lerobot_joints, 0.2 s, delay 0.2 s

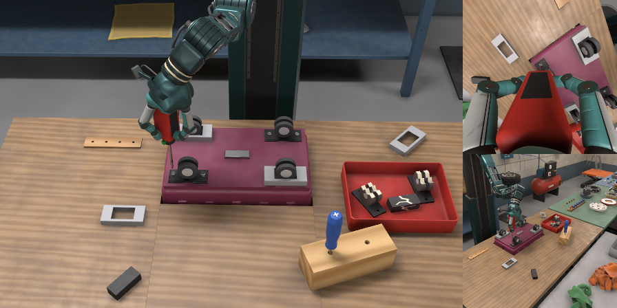R joints 0 35 81 -34 -89 -136, 598 -77 209, -1 -7 -100, -60 80 -5, 33, tips 0 -30 151, 25 15 150, -13 8 148. Torso joints 838. Base. Camera 1474 277 1096, -68 -17 -72, -23 97 -1
{"j1.pos": 0.5, "j2.pos": 35.3, "j3.pos": 80.6, "j4.pos": -34.3, "j5.pos": -88.5, "j6.pos": -136.4, "grip.pos": 22, "thumb_x.pos": 0.0, "thumb_y.pos": -30.1, "thumb_z.pos": 150.5, "index_x.pos": 25.1, "index_y.pos": 14.5, "index_z.pos": 149.9, "middle_x.pos": -13.1, "middle_y.pos": 7.6, "middle_z.pos": 147.6, "t1.pos": 837.6, "forward.pos": 0.0, "left.pos": 0.0, "turn_left.pos": 0.0}

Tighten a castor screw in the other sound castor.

{"j1.pos": 0.1, "j2.pos": 34.7, "j3.pos": 80.3, "j4.pos": -34.5, "j5.pos": -87.6, "j6.pos": -135.7, "grip.pos": 22, "thumb_x.pos": 0.0, "thumb_y.pos": 15.6, "thumb_z.pos": 121.4, "index_x.pos": -23.8, "index_y.pos": -13.8, "index_z.pos": 104.5, "middle_x.pos": 27.4, "middle_y.pos": -16.0, "middle_z.pos": 104.5, "t1.pos": 837.8, "forward.pos": 0.1, "left.pos": 0.0, "turn_left.pos": 0.0}
